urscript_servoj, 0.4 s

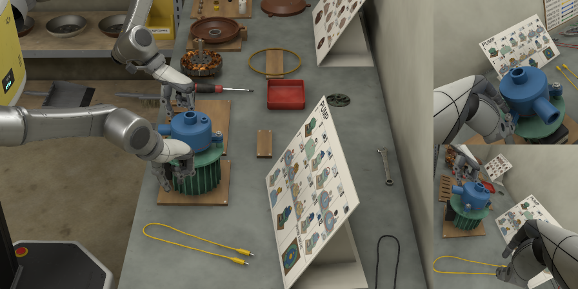R joints 94 90 -106 123 93 -29 5, 582 -328 225, 0 0 -100, 71 70 0, 9, tips 16 32 134, 17 69 136, 7 47 81, -11 44 71. L joints 86 49 -103 131 28 -65 120, 557 16 167, 1 -22 -98, -99 10 -4, 9, tips 16 -33 134, 16 -68 135, 7 -48 72, -11 -45 64. Torso joints 729. Base. Camera 798 -1569 1246, -7 80 -59, 100 6 -4
servoj([1.6426, 1.5713, -1.8500, 2.1495, 1.6248, -0.5067, 0.0788]) # right
rq_move(232) # right
set_thumb([0.016, 0.032, 0.134]) # right
set_index([0.017, 0.069, 0.136]) # right
set_middle([0.007, 0.047, 0.081]) # right
set_ring([-0.011, 0.044, 0.071]) # right
servoj([1.5003, 0.8579, -1.7952, 2.2851, 0.4958, -1.1263, 2.0935]) # left
rq_move(233) # left
set_thumb([0.016, -0.033, 0.134]) # left
set_index([0.016, -0.068, 0.135]) # left
set_middle([0.007, -0.048, 0.072]) # left
set_ring([-0.011, -0.045, 0.064]) # left
set_torso([0.729])
set_base([0.000, 0.000, 0.0000])

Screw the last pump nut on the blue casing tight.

servoj([1.6427, 1.5721, -1.8501, 2.1503, 1.6243, -0.5065, 0.0791]) # right
set_thumb([0.015, 0.033, 0.134]) # right
set_index([0.016, 0.069, 0.136]) # right
set_ring([-0.011, 0.044, 0.070]) # right
servoj([1.5056, 0.8604, -1.7925, 2.2882, 0.5031, -1.1272, 2.0912]) # left
rq_move(232) # left
set_thumb([0.016, -0.032, 0.134]) # left
set_index([0.016, -0.070, 0.135]) # left
set_middle([0.007, -0.047, 0.075]) # left
set_ring([-0.011, -0.044, 0.067]) # left
set_base([0.000, 0.000, -0.0002])
